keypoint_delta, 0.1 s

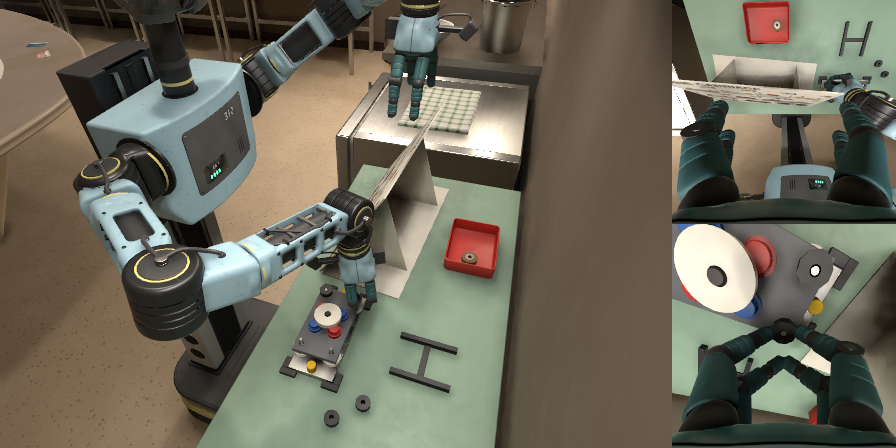R 22 669 533, 11 99 0, -4 0 100, 19, tips 17 -17 130, 19 17 131, -19 4 126, -19 -5 127. L 120 328 703, 0 100 0, -37 0 -93, 112, tips 19 66 131, 19 -66 131, -19 -66 131, -19 66 131. Base. Camera 729, -3 67 75, 100 5 0

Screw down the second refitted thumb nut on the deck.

R500500500498499513502499483t501527486i498460473m500473480r500528479 L500500500 B500500500
